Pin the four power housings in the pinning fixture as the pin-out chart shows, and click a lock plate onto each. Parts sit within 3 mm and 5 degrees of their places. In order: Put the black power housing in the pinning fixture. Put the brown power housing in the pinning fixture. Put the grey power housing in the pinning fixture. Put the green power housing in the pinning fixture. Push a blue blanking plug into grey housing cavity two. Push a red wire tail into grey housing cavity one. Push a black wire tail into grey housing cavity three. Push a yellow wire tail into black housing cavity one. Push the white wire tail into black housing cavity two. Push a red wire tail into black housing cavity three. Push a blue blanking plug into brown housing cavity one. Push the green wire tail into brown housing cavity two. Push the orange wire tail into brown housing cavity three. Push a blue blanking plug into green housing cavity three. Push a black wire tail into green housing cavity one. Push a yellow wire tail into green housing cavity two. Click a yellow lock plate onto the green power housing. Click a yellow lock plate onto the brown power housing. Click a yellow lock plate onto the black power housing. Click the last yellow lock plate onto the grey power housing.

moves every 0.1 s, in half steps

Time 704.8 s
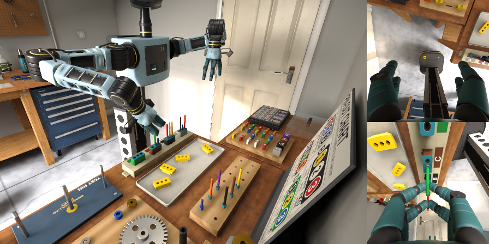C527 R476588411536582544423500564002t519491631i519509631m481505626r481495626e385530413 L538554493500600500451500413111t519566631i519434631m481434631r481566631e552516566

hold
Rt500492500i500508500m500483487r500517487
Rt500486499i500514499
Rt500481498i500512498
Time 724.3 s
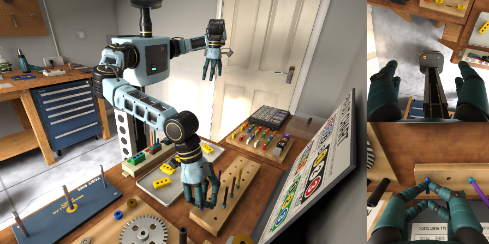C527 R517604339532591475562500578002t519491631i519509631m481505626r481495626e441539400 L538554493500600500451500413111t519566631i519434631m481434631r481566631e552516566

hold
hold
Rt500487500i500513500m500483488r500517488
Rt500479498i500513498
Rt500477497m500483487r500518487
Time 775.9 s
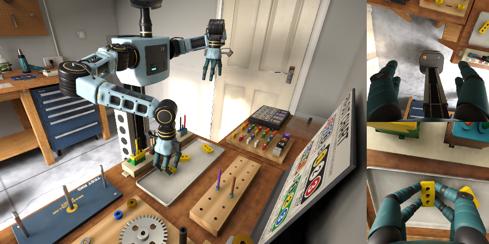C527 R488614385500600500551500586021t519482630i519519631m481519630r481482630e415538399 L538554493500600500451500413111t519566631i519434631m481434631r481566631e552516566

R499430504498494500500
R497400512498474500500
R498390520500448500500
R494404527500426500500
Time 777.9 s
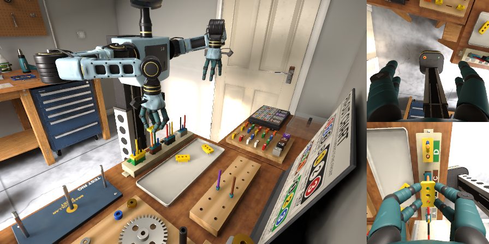C527 R474584408499600500423499564021t519482630i519519631m481519630r481482630e398530405 L538554493500600501451500413111t519566631i519434631m481434631r481566631e552516566

hold
hold
R499502504500500498500
R500506502503500497500
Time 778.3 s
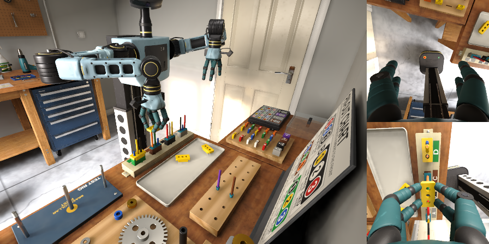C527 R474584408499600500423499564021t519482630i519519631m481519630r481482630e398530405 L538554493500600500451500413111t519566631i519434631m481434631r481566631e552516566

R498510502
R497514503
R497514503
R499514504
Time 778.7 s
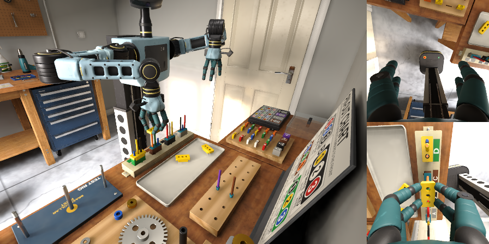C527 R474586408501600502423500564021t519482630i519519631m481519630r481482630e397530405 L538554493500600500451500413111t519566631i519434631m481434631r481566631e552516566

R500514502
R500512502
hold
R499502504
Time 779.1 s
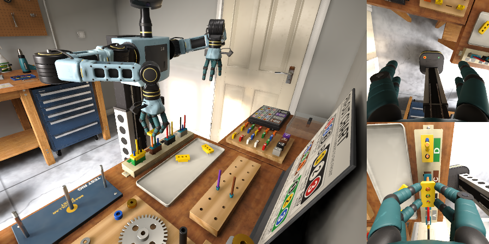C527 R474589408501600502423499564021t519482630i519519631m481519630r481482630e397530405 L538554493500600500451500413111t519566631i519434631m481434631r481566631e552516566

hold
hold
R499502504
R500520502t500524489i500462476m500462477r500537478
R500544502t500527487i500458472m500459473r500540474
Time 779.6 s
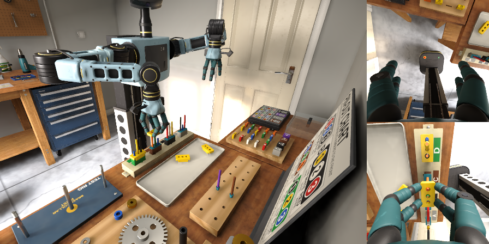C527 R474589408501600502423500564021t519482630i519519631m481519630r481482630e397530405 L538554493500600500451500413111t519566631i519434631m481434631r481566631e552516566

R500560502t500527486i500458471m500459472r500541473
R499566504
R499558504
R497548503
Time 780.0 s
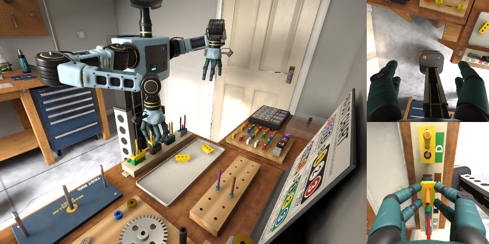C527 R474599408501600502423499564020t519482630i519518630m481518630r481482630e398531405 L538554493500600500451500413111t519566631i519434631m481434631r481566631e552516566

R497538503
R500530502
R499524504
R499524504
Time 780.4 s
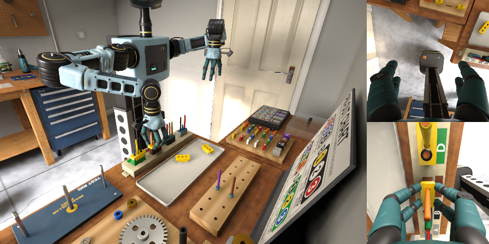C527 R474604408501600501423500564020t519482630i519518630m481518630r481482630e399532404 L538554493500600500451500413111t519566631i519434631m481434631r481566631e552516566

R500524502
Rt500528485i500459473m500460473r500541472
hold
hold
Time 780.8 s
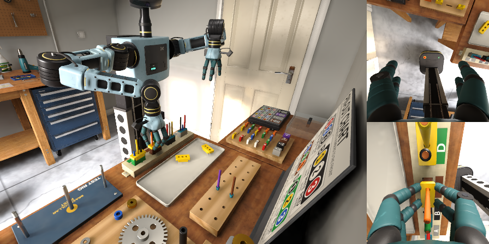C527 R474604408501600501423500564020t519482629i519518630m481518630r481482630e399532404 L538554493500600500451500413111t519566631i519434631m481434631r481566631e552516566

hold
R499512504t500515495i500477490m500477490r500523490
R499504504t500499500i500499500m500499500r500499500
R499500504t500498500i500502500m500502500r500498500
R499498504500500500500t500496500i500504500m500504500r500496500
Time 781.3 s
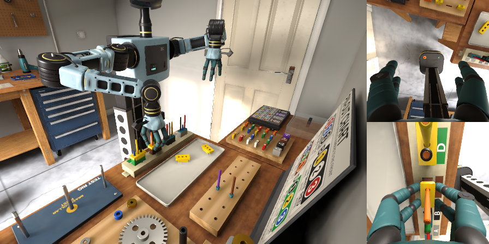C527 R474604408501600502423500564025t519479630i519521630m481520630r481479630e399532404 L538555493500600501452500413111t519566631i519434631m481434631r481566631e552516566

R499496504t500497500r500497500
R499492504i500502500m500502500
Ri500502500m500502500r500497500
R500496502t500498500i500503500m500503500
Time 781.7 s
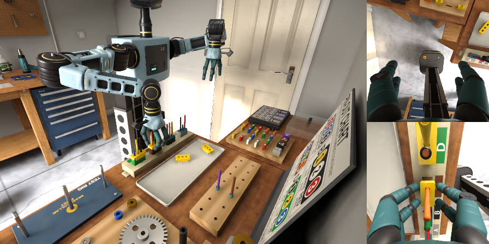C527 R474603409501600501423500564030t519477630i519523630m481523630r481476630e399532404 L538554493500600500451500413111t519566631i519434631m481434631r481566631e552516566

Rt500498501r500497500
Rt500497502i500503501m500503501
Rt500498501
hold
R499482504t500503500i500496500m500496500r500503500
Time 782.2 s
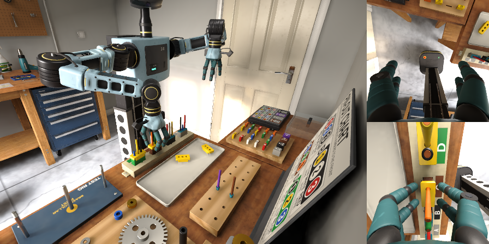C527 R474604408501600501423500564037t519474631i519527631m481526631r481474631e399532404 L538554493500600500451500413111t519566631i519434631m481434631r481566631e552516566

R499450504t500509498i500486497m500487497r500513498
R500412502t500504500i500494499m500494499r500505500
R500376502t500498500i500502500m500502500r500498500
R515370499500514500500r500494501
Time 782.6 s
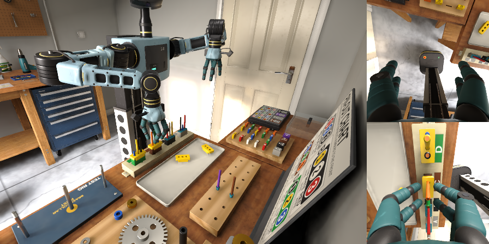C527 R474593408501600501423500564025t519478631i519519630m481520630r481480630e397530405 L538554493500600501451500413111t519566631i519434631m481434631r481566631e552516566

R543384493500536500500
R575424486500560502500m500503501
R599472481500576502500e607510462 Le500500500
R609524479500584502500
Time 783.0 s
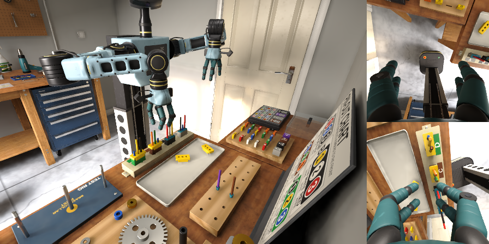C527 R483579406501600501441500581033t519475631i519524631m481525631r481475631e407531401 L538554493500600500451500413111t519566631i519434631m481434631r481566631e552516566

R607570479500586502500
R590604481498576502500
R569626487498558500500
R545628492498538500500
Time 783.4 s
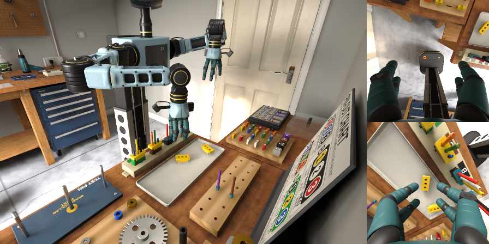C527 R498592403499600501479499598033t519475631i519524631m481525631r481475631e422535398 L538554493500600500451500413111t519566631i519434631m481434631r481566631e552516566

R523614497
R510586500498510498500
R502550502
hold
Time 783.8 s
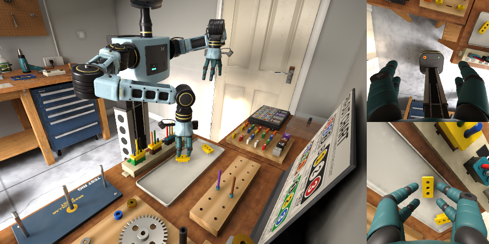C527 R501607402500600501488499599033t519475631i519524631m481525631r481475631e426539399 L538554493500600500451500413111t519566631i519434631m481434631r481566631e552516566

hold
hold
R500500502
hold
R500512502
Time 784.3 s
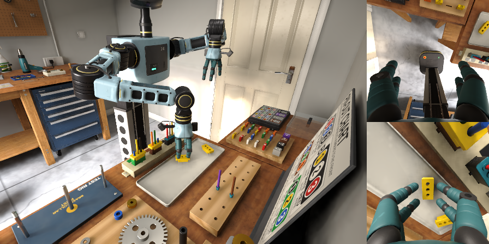C527 R501608402500600500488500599033t519475631i519524631m481525631r481475631e426539399 L538554493500600500451500413111t519566631i519434631m481434631r481566631e552516566

R500534502
R499542504
R500534502
hold
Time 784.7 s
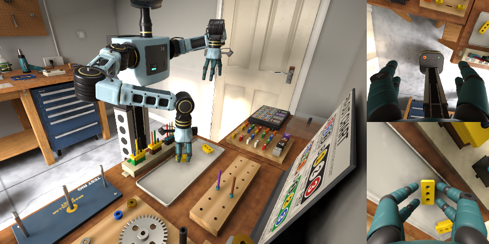C527 R501613402500600500488500599033t519475631i519524631m481525631r481475631e427541399 L538554493500600500451500413111t519566631i519434631m481434631r481566631e552516566

hold
hold
hold
Rt500504500i500496500m500495500r500504500
hold
